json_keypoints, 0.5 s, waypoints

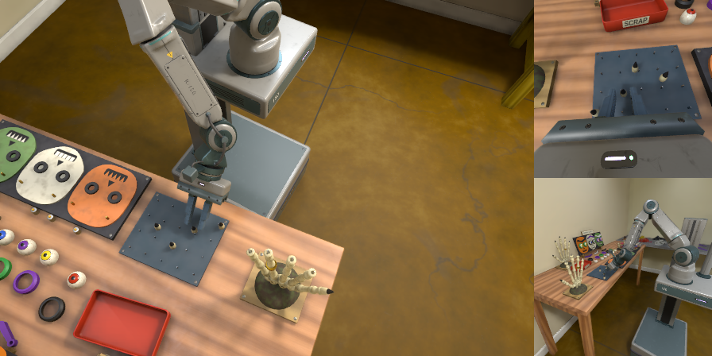R 188 -510 38, 9 -70 -71, -99 -12 0, 25. Base. Camera 474 -728 871, -20 43 -88, 88 48 3
{"arm": {"points": [177.7, -425.9, 123.0, 210.3, -507.2, 37.9, 165.6, -512.5, 37.8]}, "base": [0.0, 0.0, 0.000]}

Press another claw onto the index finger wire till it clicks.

{"arm": {"points": [178.8, -435.3, 107.8, 211.9, -516.2, 22.6, 167.3, -521.6, 22.2]}, "base": [0.0, 0.0, 0.001]}
